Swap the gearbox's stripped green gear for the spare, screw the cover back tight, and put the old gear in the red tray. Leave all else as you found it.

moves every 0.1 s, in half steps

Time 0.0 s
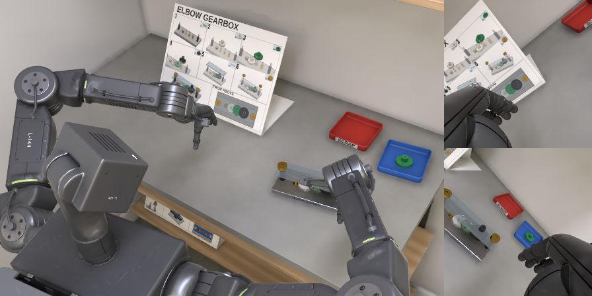C544 R548720424500600500546500589081t513490603i518589604m503590605r489590602l476588586e534666329 L471730498500600500454500411080t513510603i518411604m503410605r489410602l476412586e384672478

R498498498 L498498500
hold
Li501500500r500509501l500502501
Lm501500500r500536496l502520506
R496498500 L496500498i502500500m502500500r502553473l505545497
Lr502543457l506551473
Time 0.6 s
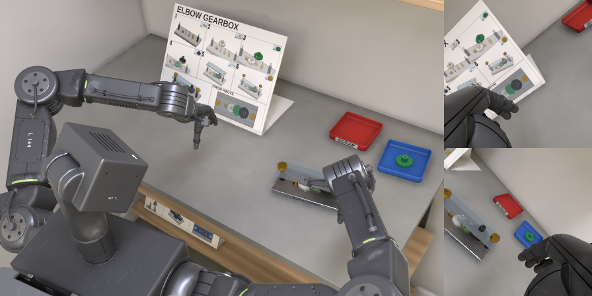C544 R548720424500600500546500589081t513490603i518589604m503590605r489590602l476588586e534666329 L471730498500600500454500411080t513510603i519411604m504410605r489448596l478435591e385672478

Lr502519462l503531461
Lr501503481l502510471
Lr500500495l500500487
Lr500500496l501500495
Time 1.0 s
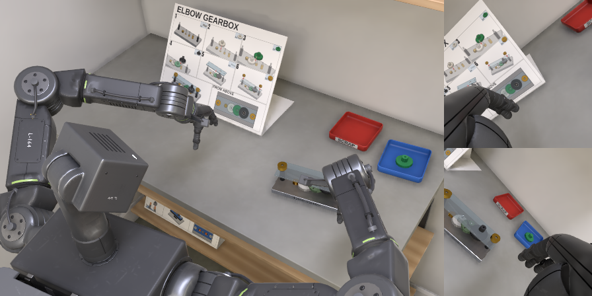C544 R548720424500600500546500589081t513490603i518589604m503590605r489590602l476588586e534666329 L471730498500600500454500411080t513511603i520411604m505410605r492467559l482468553e384672478

hold
Ri501500500r500491501l500498501 Lr500500498
Rm501500500r500464495l502480506
Ri502500500m502500500r502447473l505455497
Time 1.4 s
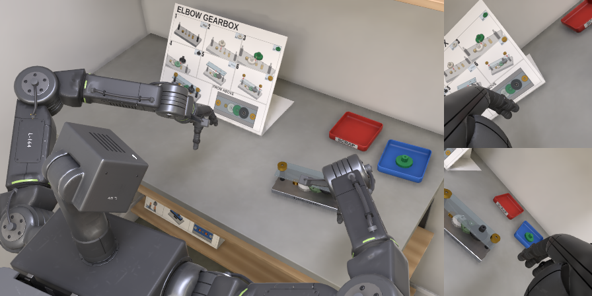C544 R548720424500600500546500589081t513490603i518589604m504590605r489576603l477582589e534666329 L471730498500600500454500411080t513511603i520411604m505410605r492467556l482467550e384672478

Rr502457456l506449473
Rl503469461
Rr501497482l502490471
Rl500500487
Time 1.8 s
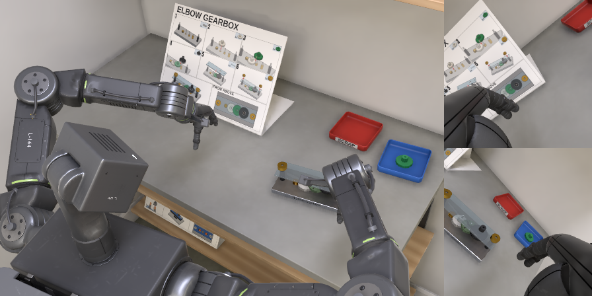C544 R548720424500600500546500589081t513489603i520589604m505590605r491533560l482533555e534666329 L471730498500600500454500411080t513511603i520411604m505410605r492467556l482467550e384672478

Rr500501496l501500495
B504502496
Rr500500498 B513509487
Rr500500499 B525517475
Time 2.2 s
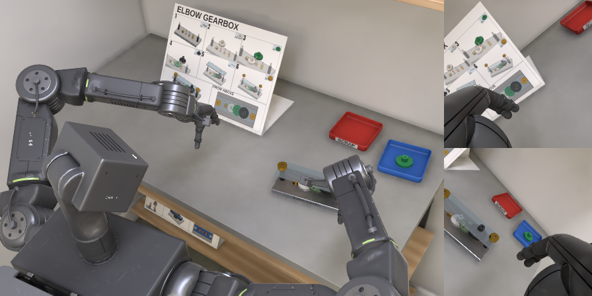C544 R549720424500600500547500588081t513489603i520589604m505590605r492534556l482533550e534666330 L473729499500600500453500412080t513511603i520411604m505410605r492467556l482467550e386672482

B536523464
B545528456
B549530452
B549530452
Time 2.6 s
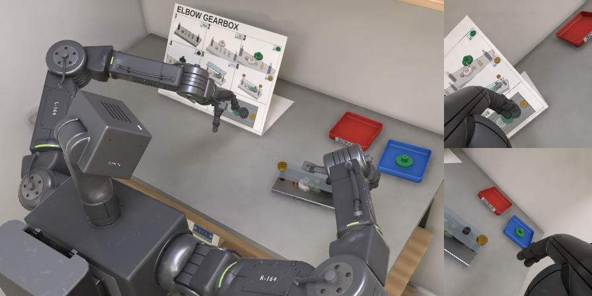C544 R553720431500600500558500581081t513489603i520589604m505590605r492534556l482533550e526666338 L487730515500600500442500419080t513511603i520411604m505410605r492467556l482467550e399672507

B545528456
B537524463
B527517473
B515509485
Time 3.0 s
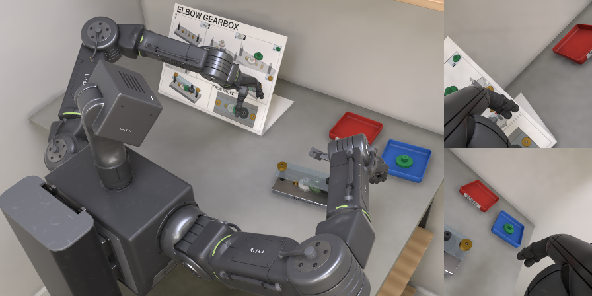C544 R558720435500600500566500575081t513489603i520589604m505590605r492534556l482533550e520666345 L501730526500600500434499425080t513511603i520411604m505410605r492467556l482467550e413672528

hold
hold
hold
hold
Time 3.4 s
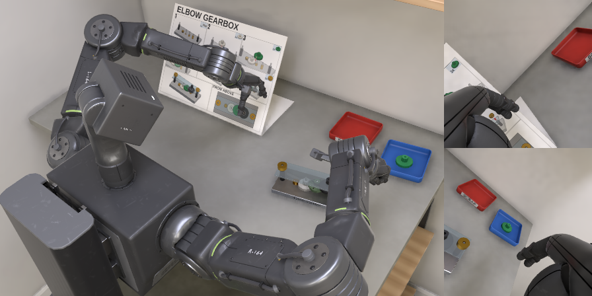C544 R558719434500600500568500574081t513489603i520589604m505590605r492534556l482533550e520666346 L503729525500600500432500426080t513511603i520411604m505410605r492467556l482467550e415672529

hold
hold
hold
hold
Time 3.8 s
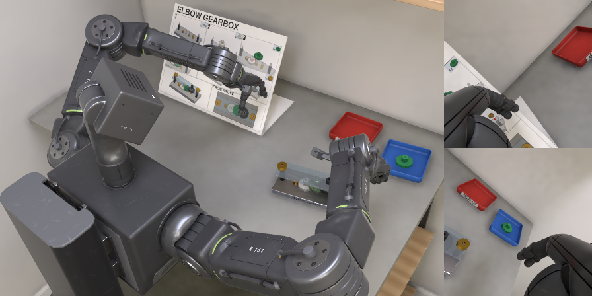C544 R559720435500600500568500574081t513489603i520589604m505590605r492534556l482533550e520666346 L503730526500600500432500426080t513511603i520411604m505410605r492467556l482467550e415672529

hold
hold
hold
R498498498
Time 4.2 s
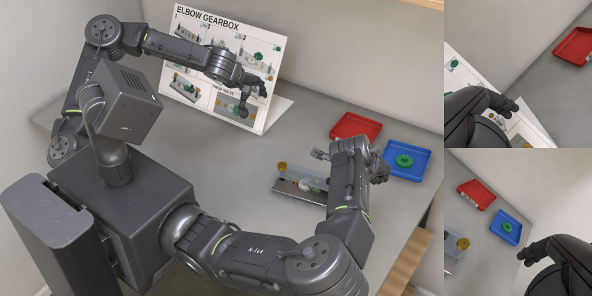C544 R559720435500600500568500574081t513489603i520589604m505590605r492534556l482533550e520666346 L503730526500600500432500426080t513511603i520411604m505410605r492467556l482467550e415672529

R505498492502500500500
R515500483506500502500e507530482
R528504474510500505500e514556471
R536512470512498505500e520584463
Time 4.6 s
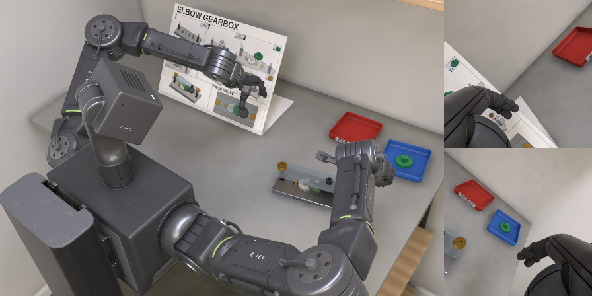C544 R561720433498600503568499574081t513489603i520589604m505590605r492534556l482533550e521671343 L503730526500600500432500426080t513511603i520411604m505410605r492467556l482467550e415672529

R540526475514494507500e530608468
R535538490513486509500e541624483
R525550516511474511500e554632508
R513554549507462509500e568632535
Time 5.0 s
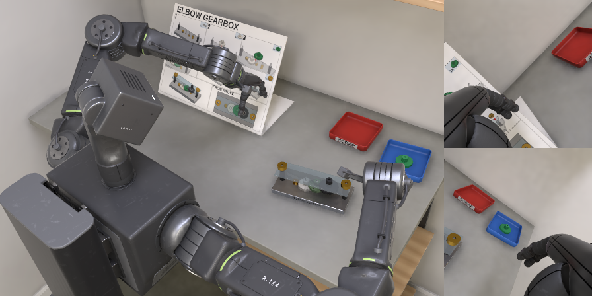C544 R567725430493599511564496577081t513489603i520589604m505590605r492534556l482533550e527692339 L503729526500600500432500426080t513511603i520411604m505410605r492467556l482467550e415672529

R497552580504452504500e574622567
R481542607500444498500e574598593 Le502500500
R466528620499440492500e571568611
R458510621495440486500e562540618
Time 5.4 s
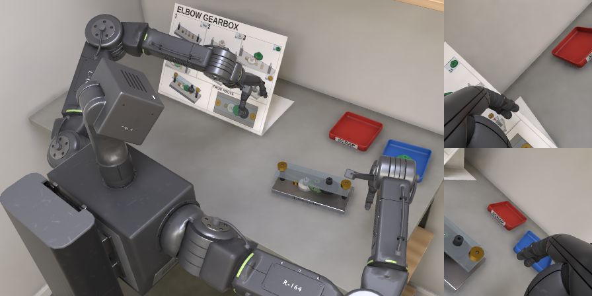C544 R566735447487599509533495594081t513489603i520589604m505590605r492534556l482533550e541711353 L503730526500600500432500426080t513511603i520411604m505410605r492467556l482467550e415672530

R455498609493444482500e551512614
R458490591491452479500e538496599
R465488568493462482500e525490576
R475490544495474486500e516488555
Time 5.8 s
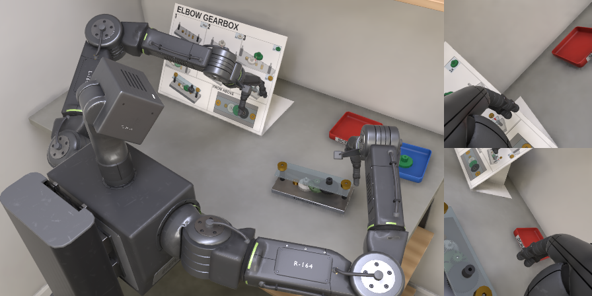C544 R560734465497600501501499600081t513489603i520589604m505590605r492534556l482533550e548712371 L503730526500600500432500426080t513511603i520411604m505410605r492467556l482467550e415672529

R485494521
hold
R496496500
hold
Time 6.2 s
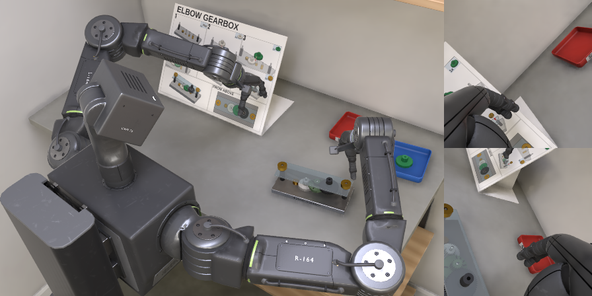C544 R558733468500600500495500600081t513489603i520589604m505590605r492534556l482533550e549711374 L503730526500600500432500426080t513511603i520411604m505410605r492467556l482467550e415673529

R498498500
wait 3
R496498500
hold
hold
R496500500t500504501i500494501m500496500 L503502488500502500500t500496501i500507501m500504500
R496502498t500509501i500488501m500491500 L508504472500506500500t500491501i500512501m500510500
R496504498t500511501i500486501m500488500 L519510449500510500500t500489501i500514501m500512500
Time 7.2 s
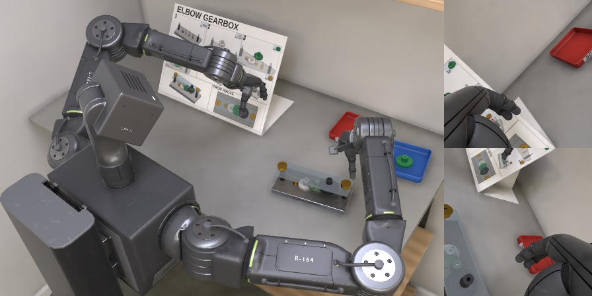C544 R558734468500600500496500600078t513494604i520582605m505585605r492534556l482533550e549711374 L504730524500600500431500427077t513506604i520418605m505415605r492467556l482467550e416673529

R496506498t500513500i500489500m500488500 L527514430500512500500t500487500i500511500m500512500e543494485
R496508500t500512500i500490500m500488500 L534518414500516500500t500488500i500510500m500512500e555494480
R498510500t500505500i500496500m500494500 L538520406500518498500t500495500i500504500m500505500e562498476
R498512500t500506500i500497500m500495500 L539520400500520498500t500494500i500503500m500505500e564502472
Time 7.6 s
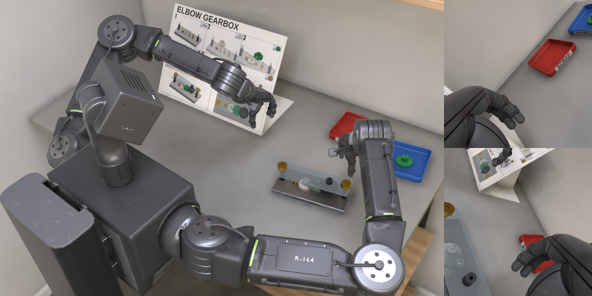C544 R558735468500600500496500600050t513507605i520569606m505571605r492534556l482533550e549711374 L510733510500600500425500434050t513493605i520431606m505429605r492467556l482467550e425672526

R498512500500498498500t500507500i500498500 L539520400500518498500t500494500i500502500e566506468
R496510500t501523497i499489499m500490498r500500498l500500498 L536518406498518500500t501478497i499510499m500510498r500500498l500500498e562506468
R496506500t500503500i500498500m500498500r500500499l500501500 L532518418498516500500t500497500i500502500m500502500r500499500l500499500
R496504500t500495500i500502500l500500501 L524514437498512500500t500505500i500498500l500500501
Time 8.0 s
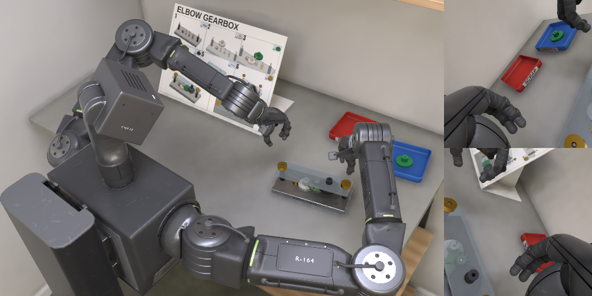C544 R558737468500600500495500600030t513521604i519563605m505565604r492534555l482533549e549711374 L517736495500600500419500442031t513480604i519437605m505435604r492467555l482467549e436672520

R496504500r500500501l500500501 L515510455500508498500t499510501r500500501l500500501
L508504476
L501500490m500499500
hold
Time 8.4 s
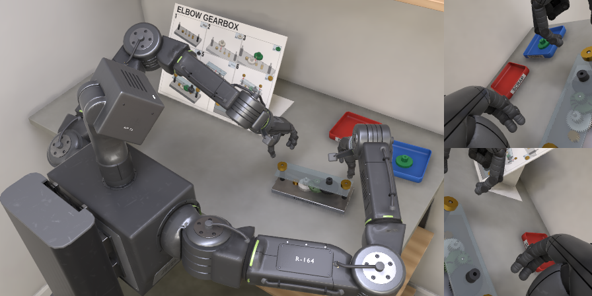C544 R558738468500600500495500600043t513512604i520567605m505567605r492534556l482533550e549711373 L520738487500600500416500446043t513489605i520433605m505433605r492466556l482467550e440673517

hold
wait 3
L494498502
hold
hold
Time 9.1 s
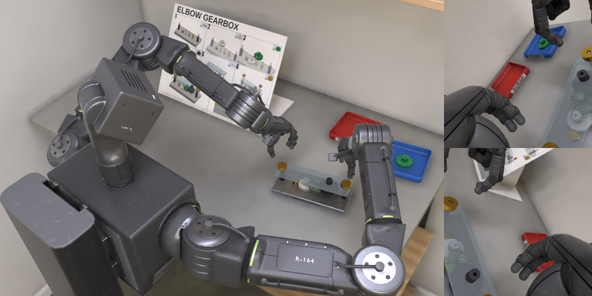C544 R558738468500600500495500600043t513512604i520567605m505567605r492534556l482533550e549711373 L519738487500600500416500445043t512489605i520433605m505432605r492466556l482467550e440673517

hold
hold
R498512498t500501500i500499500m500499500 L498512498500502500500t500499500i500501500m500502500
R498526498500502500500t500507500i500497500m500497500r500500499l500500499 L498526496t500493500i500503500m500503500r500500499l500500499
R498542496500502502500t500503500i500498500m500498500r500501500l500500499 L500542496t500497500i500502500m500502500l501500500
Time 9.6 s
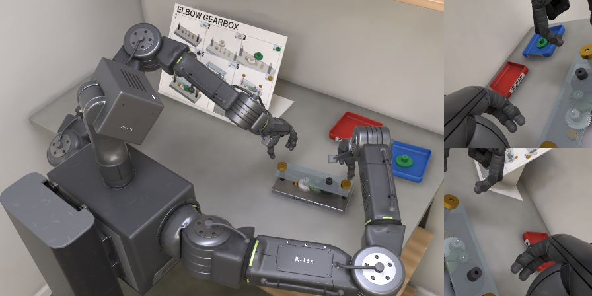C544 R558740467500600500495500600040t513513604i520566605m505566605r492534555l482533550e549712373 L519740487500600500416500446041t513487605i520434605m505434605r492466556l482467550e440674518

R500548494t500503500r500501500l501500500 L500548496498502500500t500497500m500501500l501500500
R500546496t500508499i500495499m500495499r500500499l500500499 L500544496t501492498i500505499m500505499r500500499l500500499e514522499
R498538496t500504500i500495500m500495500r500499500l500500501 L498538496t500496500i500505500m500505500r500500501l499500500
R496530498t500503500i500495500m500495500 L498530498t500497500i500505500m500505500r500500501
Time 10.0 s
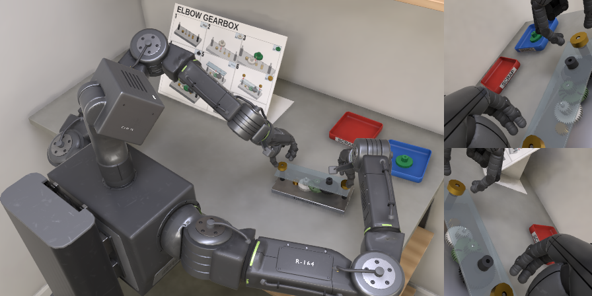C544 R558749467499600500496500600029t513520604i520562605m505562605r492534555l482533549e548715371 L520748487500600499415500447029t513480604i520438605m505438605r492466555l482467549e443678518

R496524500t500502500i500496500m500496500r500500501l500500501 L496524500t499498501i500504501m500504501l500500501
R496516500t500503500i500495500m500495500 L496516500t500497500i500505500m500505500
Ri500495500m500495500 Lt500496500i500505500m500505500
R498500500t500498500i500496500m500496500 Lt500495500i500506500m500506500
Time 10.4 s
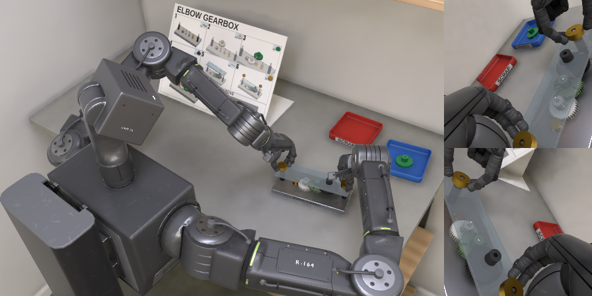C544 R558752467499600500496500600022t513521604i520556605m505556605r492534556l482533550e548716371 L520752486500600499415500447022t513478605i520444606m505443605r492466556l482467550e444680518

Rt500501500i500499500m500499500 Lt500498500i500502500m500501500
Rt500509498i500496499m500497499r500500499l500500499 Lt501491497i500505498m500504498r500500498l501500499
R498498500500494500500t501517496i499493498m500493497r500500497l501500498 L496500500500494500500t501483494i499508497m500508496l501500498
R498498500500462500500t502520494i499490497m500491496 L498500500500460500500t501483494i499509497r500500497
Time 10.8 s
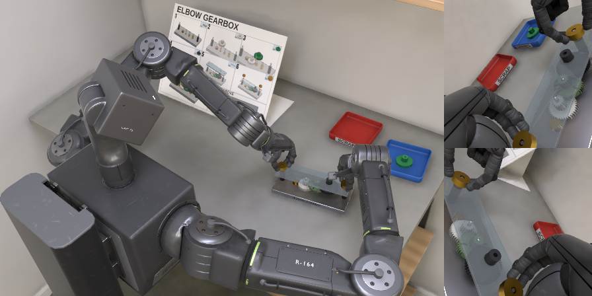C544 R558752467499600500495500600020t513522604i520555605m505555605r492534555l482533549e548716371 L520752486500600499416500446019t513477604i520445605m505444605r492466555l482467549e444680518

R498498500500424500500r500500497l501500498 L498498500500422500500t501487496i499507498m500507497l501500498e550488447
R496498500502396500500t502519493i499488496m499490496l500500498 L498498500502396500500r500500498l500500498
R496498500502388500500t501519494r500500498l500500498e513496575 L498498500502390500500t502485496m499508497r500500498l500500498e564478410
R496498500502398500500r500500498l500500498e513474575 L498498500502400500500t502483495i498508498m499509497r500500498l500500498e557470402
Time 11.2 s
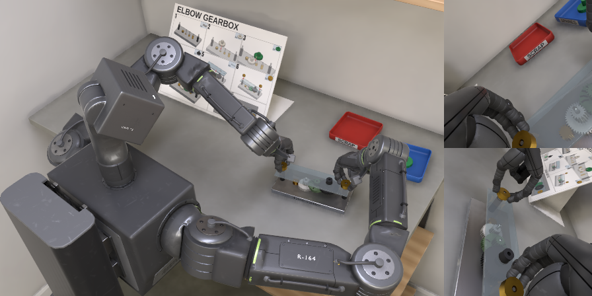C544 R558752467499600500443500582018t514524604i521555605m504554605r492533552l482533547e550717380 L520752486500600499457499410019t512477604i520446605m506444605r492467552l482467547e453678507

R494498502500412500500r500500498e511434571 L496498500502414500500t503481494i498509497m499510496r500500498e545462397
R494498502500424498500t500516495i498491497m500492497l500500499e507402569 L496498500502424500500t502484495i499508498m500508497l500500499e537470402
R498498500500446498500t500507498i499497499m500497499e500406554 L496498500500444500500t501493498i500503499m500503499e527484426
R500496498500470498500t500501499i500502500m500501500r500500501l500500501e497434538 L496498500500468500500t500501500i501500500m500499500r500500501l500500501
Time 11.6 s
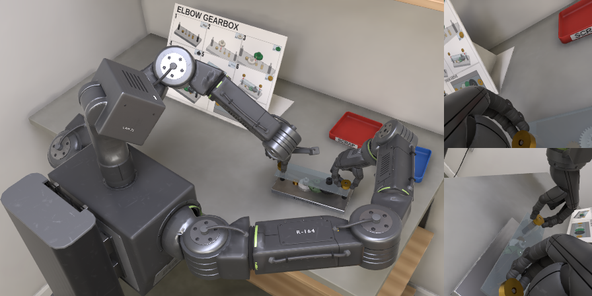C544 R558752467499600500411499546018t514522604i520554605m504553604r492533550l482533545e551703391 L520752487500600500504500400019t513476604i520445605m506444605r492467550l482467545e460672490

R500496498500504498500t500500499i500502500m500502500 L496498500500504500500t500502500i500499500
R498498500500536498500t500499500i500502500m500503500 L496500500500536500500t500502500i500498500m500499500e488504531
R498498498500572500500t500498500i500502500m500503500e496490440 L496500500500572500500t500502500i499498500m500498500e471516578
R498498498500602500500i500502500 L496500500500602500500i500498500e454540617
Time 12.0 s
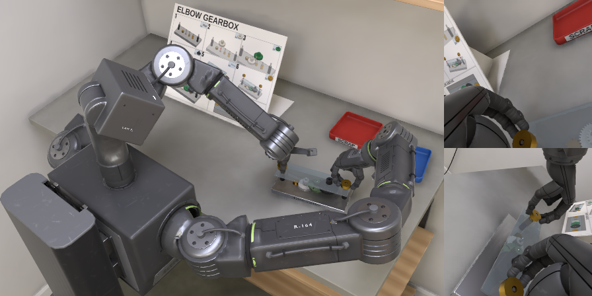C544 R558752467500600500420500559024t514521604i521557605m504557605r492533551l482533546e551699388 L520752487499600500488499401024t513479604i520443605m505442605r492467551l482467546e458672494

R496498500500620500500 L498498500500620498500i500499500e440538620
R496498500500626500500 L498498500500626498500i500499500r500500501l500500501e431534610
R496496500502624500500 L496498500498624498500i500499500r500500502
R494496500502620500500t499500500m501501500r500500501l500500501e489488461 L496498500498620498500l500500501
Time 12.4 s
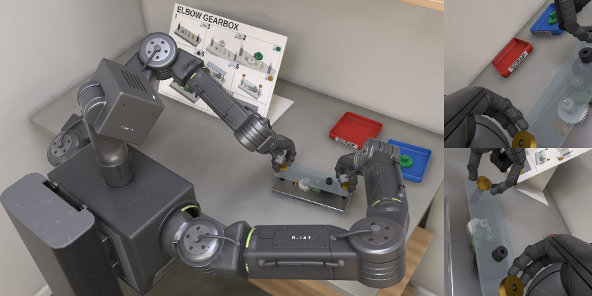C544 R559753466500600498483502598026t514520604i521559605m504558605r492533551l482533546e548694374 L520752486499600500423499436026t512480604i520442605m505441605r492467552l482467547e447678514

R494496502502620500500r500500502e495500480 L496498502498620498500t500501500i500499500m500499500r500500502l500500501
R496496502502622498500l500500501 L496500502498624498500l500500501
R498496504502622496500l500500501 L498498502498622498500l500500501
R500496504502618496500t500499500i499500500r500500501l500500501 L500496502498618498500r500500501l500500501
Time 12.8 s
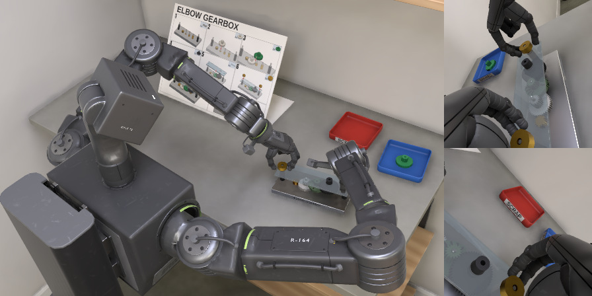C544 R558753466498600498546502589026t513520604i521559605m505559605r492533553l482533547e548694373 L520753486498600500400498497028t512481604i520441605m505440605r492467554l482467548e436682524

R500496504502616496500r500500501l500500501e509472577 L502496502498614496500l500500501e485604539
R498496502500620498500i499501500m500501500r500500502l500500501e501450602 L500498502496618498500r500499501l501500502
R498498502498616498500t499503501i500497501m500497501l501500502e490432616 L498500502496616498500t500496500i500505500m500504500
R498496500498598496500m500496501e483432607 L496498502496600498500m500505500
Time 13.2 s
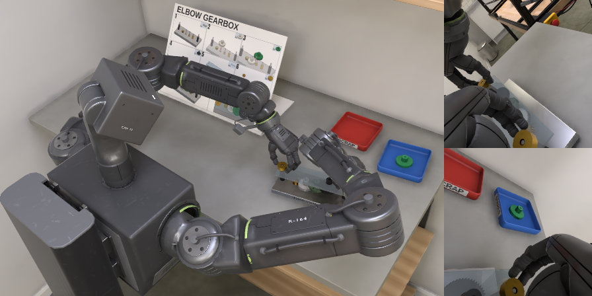C544 R558753467498600501594502534027t513519604i520559605m505559605r492533554l482533549e548686388 L520752487499600502423498564028t512481604i520441605m505440605r492466555l482467550e436700529

R498494498498572496500t499504500i500495500m500496500l500500501e478442585 L496498498496572498500t500496500i500505500m500505500
R498494498498540498500t500501500i500493500m500494500 L496498496498540500500t500497500i499501500m500505500
Rt501500500i500493500m500494500 Lt501495499i499504499m500503499l500500499
Rt501504499i500498499m500499499 L498498500500504500500t501486496i499507497m500505497r500500498l500500498
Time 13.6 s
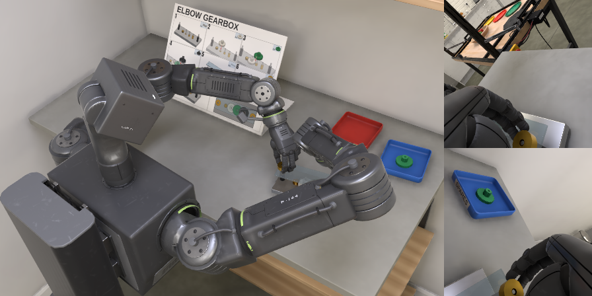C544 R558752467499600501600501494021t512520605i521553606m505554606r492533555l482533550e546679398 L520752487500600500456500590021t512479604i520444606m505445606r492466555l483467550e440705527

R496498500t502513497i499496498m500496497r499501499l500500499 Lt502484495i499508497m500506497
Rt503522494i498493497m500493496r500500498l501500498 Lt501486496i499507498m500505498r500500497l500500498
Rt503523493i498490497m500491496r500500497 Lt501486496m500506498l500500498
R498498500500498498500t503522493i498489496m500490496l501500498 L496498498500496500500i499508498r500500498
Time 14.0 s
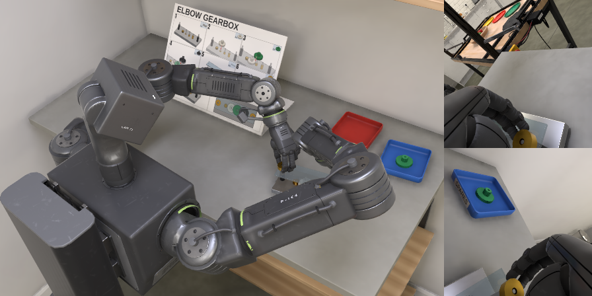C544 R558752467499600500600501494019t512523604i520554606m505554605r492533553l482533548e546679398 L520752487500600500456500590019t512477604i520445605m506445605r492466552l482467548e440706527

R498498500500466500500r500500498l501500498e499492478 L498498500500464500500r499500498l501500498
R496498500500422500500r500500498l500500498 L498498500502422500500
R494498500500392500500r500500498l500500498e515544401 L496498500502394500500t502484495i498508498m499507497r500500498l500500498
R494498500502384500500e520586385 L496498500500386498500t503482495i498509498m499508497r500500498l500500498
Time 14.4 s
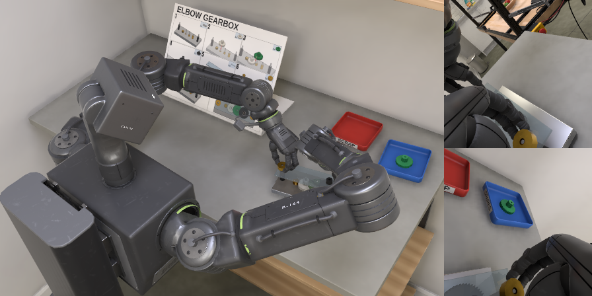C544 R558752467499600499595501531018t512523604i520554605m505554605r492533551l482533546e546680389 L520752487499600501426498567019t512477604i520445605m506445605r492466550l483467546e436699529

R496498500502384500500m499489496r500500498l500500498e511588394 L496498500498386498500t503480493i498510497m499509496r500499498e493400482
R496498500502386500500e502572414 L496498500498386498500m500508497r500499498l500499499e507436478
R496498500502384500500 L496498500498384498500l500499499
R496498500502380500500 L496498500500378498500r500499499
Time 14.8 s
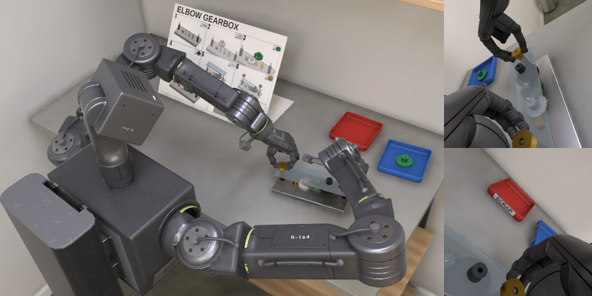C544 R558752467499600498551502586018t513523604i520554605m504554605r492533549l482533544e548693373 L520752487499600500400499502018t512476604i520445605m506445605r492465548l482466544e436685526

R496498498504378500500i498488496r499501499l500501499 L498498500500376498500
R498498500504376500500 L498498500502374498500e573476433
R496498500504374502500 L498498500502372500500e578462413
R496498500504374502500 L498498500502372500500e578470405
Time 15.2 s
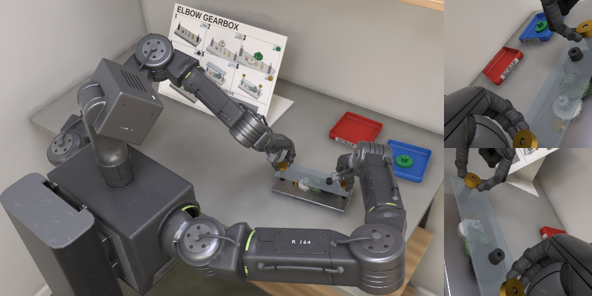C544 R558752467501600498476502597018t513523604i520554605m504553605r491534548l482534543e548697374 L520752487500600499427499431018t512477604i520445605m506445605r492465548l482466543e447681516

R496498500502374502500t500521493r500501499l500501499 L496498500502372502500e576464387
R496498500502372502500e513510599 L496498500502372502500e569454364
R494498500502390502500t500512497i499493498m501494498 L496498498502390502500t502489497i499505498m499505498e557458367
R494498500502428502500t500501500i500499500m500499500r500499501l500499501 L496496498502428500500t500499500i500501500m500501500e536478406
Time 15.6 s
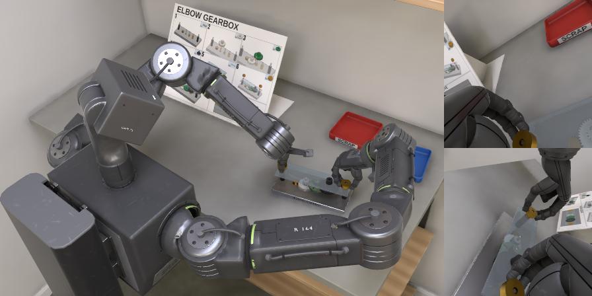C544 R558752466499600500416499554018t512523604i520554605m504554606r491535547l482535543e551700389 L520752487500600499495499400019t511478604i520446605m505446605r492465548l482466543e458673494

R496498500500476500500t501499500i500501500m500501500 L496498498502474500500t500501500i500499500m500499500
R496498500498520498500t501499500i500502500m500502500e499494488 L496498498500518502500t501501500i500498500m501498500e495502512
R496498500498558498500t500499500i500503500m500503500 L496498498500556502500t501501500i500497500m500498500e478512559
R498498500498592498500t500499500i500503500m500503500 L496500498498592502500t501502500i500497500m500497500e461530604
